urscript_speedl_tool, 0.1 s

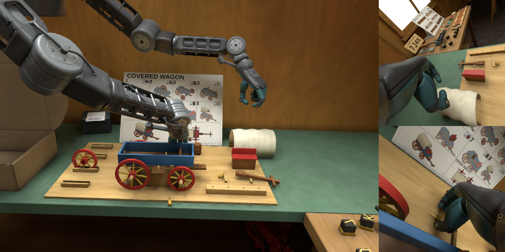R -32 463 859, 5 100 -1, 6 1 100, 33, tips 16 24 124, 23 72 125, 6 71 125, -10 40 66. L 230 294 943, 0 100 -2, -63 1 78, 11, tips 17 -29 106, 18 -65 107, 6 -43 74, -10 -40 66. Base. Camera 1308, 1 37 93, 100 -3 0

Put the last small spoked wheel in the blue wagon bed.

speedl(in_tool([0.000, 0.000, 0.000, 0.00, 0.00, 0.00]), a=5) # right
rq_move(179) # right
set_thumb([-0.009, -0.010, -0.001]) # right
set_index([0.000, -0.032, 0.000]) # right
set_middle([0.000, 0.000, 0.000]) # right
set_ring([0.000, 0.000, 0.000]) # right
speedl(in_tool([0.000, 0.000, 0.000, 0.00, 0.00, 0.00]), a=5) # left
rq_move(228) # left
set_thumb([0.000, 0.000, 0.000]) # left
set_index([0.000, 0.000, 0.000]) # left
set_middle([0.000, 0.000, 0.000]) # left
set_ring([0.000, 0.000, 0.000]) # left
set_base([0.000, 0.000, 0.00])
